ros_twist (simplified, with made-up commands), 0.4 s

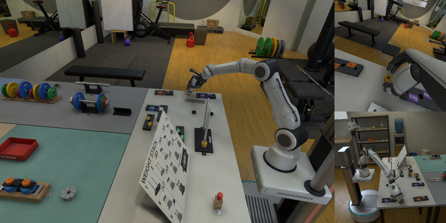R 619 -571 38, 39 3 -92, 8 -100 0, 49, tips 21 31 177, 34 102 178, 8 102 178, -14 58 93, -31 55 85. Base. Camera 548 890 807, 14 -82 -56, -98 -18 3

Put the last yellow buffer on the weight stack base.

twist: {linear: {x: 0.000, y: 0.001, z: -0.028}, angular: {x: 0.00, y: 0.00, z: 0.00}}
gripper: {position: 0.049}
thumb: {thumb_x: 0.000, thumb_y: 0.000, thumb_z: 0.000}
index: {index_x: 0.000, index_y: 0.000, index_z: 0.000}
middle: {middle_x: 0.000, middle_y: 0.000, middle_z: 0.000}
ring: {ring_x: 0.000, ring_y: 0.000, ring_z: 0.000}
little: {little_x: 0.000, little_y: 0.000, little_z: 0.000}
cmd_vel: {linear: {x: 0.000, y: 0.000}, angular: {z: 0.000}}
